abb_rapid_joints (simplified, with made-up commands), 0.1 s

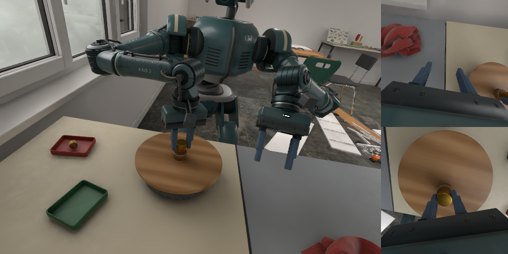R joints 80 44 -77 101 85 -96 -139, 466 -190 109, 0 2 -100, 27 -96 -2, 33. L joints 68 17 -58 93 -137 85 39, 585 17 166, 57 -22 -79, -36 -93 -1, 60. Torso joints 263. Base. Camera 914 -251 460, -83 15 -54, 10 99 12
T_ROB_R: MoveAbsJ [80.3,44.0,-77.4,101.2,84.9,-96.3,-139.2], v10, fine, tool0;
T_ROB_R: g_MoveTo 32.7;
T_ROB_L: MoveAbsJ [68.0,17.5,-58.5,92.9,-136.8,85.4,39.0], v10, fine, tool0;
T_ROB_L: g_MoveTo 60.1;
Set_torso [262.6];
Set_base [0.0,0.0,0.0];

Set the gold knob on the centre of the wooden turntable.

T_ROB_R: MoveAbsJ [79.9,44.4,-77.4,101.1,84.8,-95.9,-139.7], v20, fine, tool0;
T_ROB_R: g_MoveTo 0.0;
T_ROB_L: MoveAbsJ [68.0,17.4,-58.5,92.8,-136.8,85.4,38.9], v10, fine, tool0;
Set_base [-0.1,0.3,0.0];
